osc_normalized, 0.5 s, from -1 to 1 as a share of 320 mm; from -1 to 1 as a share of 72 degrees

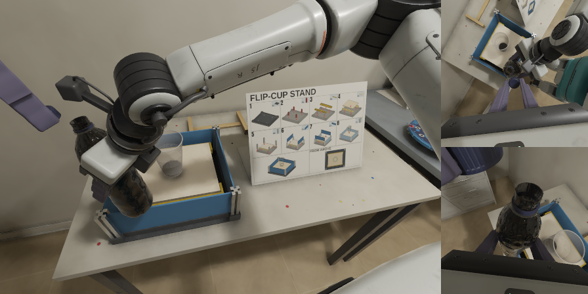R 455 69 1029, 36 41 -84, 73 -69 -3, 68. L 435 101 1208, 4 -17 -98, -88 -47 5, 30. Base. Head -23 43. Camera 147 -32 1349, 68 -28 -68, -39 -92 0

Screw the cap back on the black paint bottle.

[-0.005, 0.042, 0.013, -0.017, -0.123, 0.075, 0.04, -0.001, 0.002, -0.003, 0.000, 0.000, 0.000, 0.98, 0.000, 0.000, 0.000, 0.000, 0.000]
